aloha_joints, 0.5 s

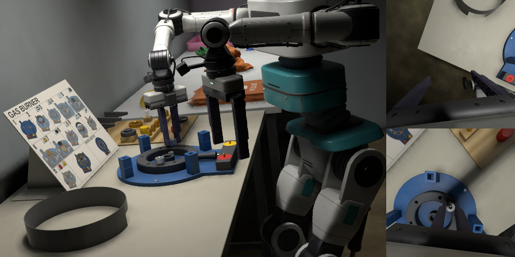R joints 97 29 -108 99 -86 74 148, 455 -112 58, 0 0 -100, -98 -18 0, 25. L joints 113 69 -107 96 -81 94 -151, 449 410 177, 0 0 -100, 5 -100 0, 128. Torso joints 344. Base. Camera 867 1586 587, -26 -92 -28, -94 31 -14
[1.969, 1.203, -1.865, 1.673, -1.421, 1.634, -2.635, 1.00, 1.692, 0.502, -1.891, 1.726, -1.507, 1.297, 2.586, 0.20, 0.344, 0.000, 0.000, 0.000]

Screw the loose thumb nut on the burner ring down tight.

[1.969, 1.203, -1.865, 1.673, -1.421, 1.634, -2.635, 1.00, 1.691, 0.501, -1.891, 1.723, -1.506, 1.298, 2.796, 0.28, 0.344, 0.000, 0.000, 0.000]
